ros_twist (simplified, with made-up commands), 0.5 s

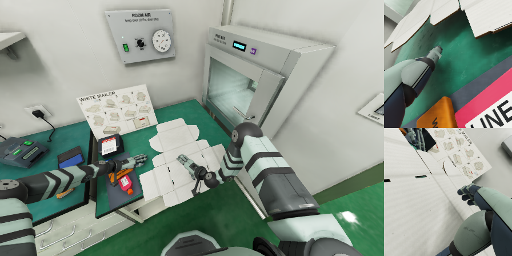R 477 -33 811, 38 25 -89, 73 51 45, 81, tips 12 -31 89, 18 110 89, 3 111 90, -11 111 88. L 540 254 781, 8 -10 -99, -61 78 -13, 24, tips 46 -87 62, 22 -119 83, 3 -129 86, -14 -121 82. Base. Camera 134 -12 1489, 69 -12 -72, -17 -99 0

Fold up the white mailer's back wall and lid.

right_twist: {linear: {x: 0.000, y: -0.001, z: -0.010}, angular: {x: 0.00, y: 0.00, z: 0.00}}
right_gripper: {position: 0.081}
right_thumb: {thumb_x: 0.002, thumb_y: -0.001, thumb_z: -0.003}
right_index: {index_x: 0.000, index_y: 0.000, index_z: 0.000}
right_middle: {middle_x: 0.000, middle_y: 0.000, middle_z: 0.000}
right_ring: {ring_x: 0.000, ring_y: 0.000, ring_z: 0.000}
left_twist: {linear: {x: 0.078, y: -0.162, z: -0.020}, angular: {x: -0.14, y: -0.11, z: -0.25}}
left_gripper: {position: 0.025}
left_thumb: {thumb_x: 0.000, thumb_y: 0.000, thumb_z: 0.000}
left_index: {index_x: 0.000, index_y: 0.000, index_z: 0.000}
left_middle: {middle_x: 0.000, middle_y: 0.000, middle_z: 0.000}
left_ring: {ring_x: 0.000, ring_y: 0.000, ring_z: 0.000}
cmd_vel: {linear: {x: 0.000, y: 0.000}, angular: {z: 0.000}}
